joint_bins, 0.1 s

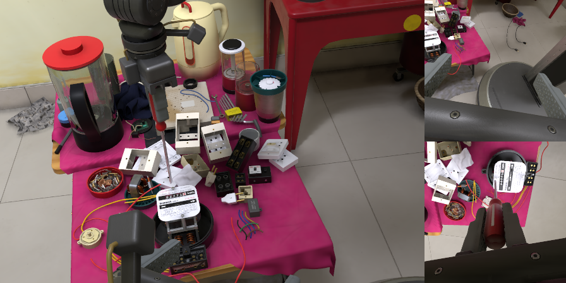R joints 15 12 20 70 -78 -84 32, 452 -381 304, 0 1 -100, -38 92 1, 20. L joints 59 28 -103 84 -37 33 -154, 369 45 428, -45 -74 -49, -87 50 5, 110. Torso joints 773. Camera 371 296 808, -1 -75 -66, -99 8 -9

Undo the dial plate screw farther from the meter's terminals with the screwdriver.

125 123 132 135 148 124 148 0 128 128 128 128 128 128 128 255 128
